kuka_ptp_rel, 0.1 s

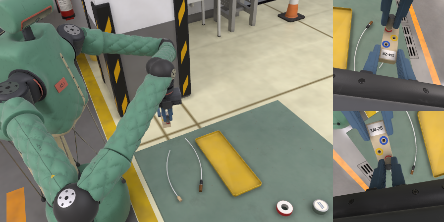R joints 83 45 -71 121 -87 105 -34, 639 -140 222, 0 0 -100, 94 34 0, 12. L joints 62 38 -63 131 62 -55 -162, 612 -86 196, 28 -79 -54, -94 -34 0, 31. Torso joints 595. Camera 868 -980 984, -20 74 -64, 98 19 -9

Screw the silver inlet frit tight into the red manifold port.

R: PTP_REL {A1 0.02, A2 -0.09, A3 -0.09, A4 -0.09, A5 -0.11, A6 0.03, A7 11.57}
R: GRIP(0.0)
L: GRIP(0.0)
